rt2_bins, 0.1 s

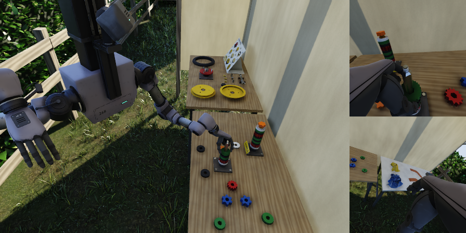R 288 -345 1393, 0 0 -100, 100 0 0, 96, tips 15 -12 123, 26 105 124, 5 106 125, -16 106 122, -40 102 103. L 499 427 953, 38 -24 -89, -45 -89 5, 33, tips 14 -14 124, 23 -78 125, 5 -45 63, -12 -43 56, -28 -40 51. Base. Camera 883 -375 1867, -56 55 -62, 70 71 0

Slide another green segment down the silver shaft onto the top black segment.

0 128 128 128 128 128 128 0 128 128 128 128 128 128 128 128 128 128 128 128 128 128 128 128 128 127 128 128 128 209 128 128 128 128 128 128 128 128 128 128 128 128 128 128 128 128 128 128
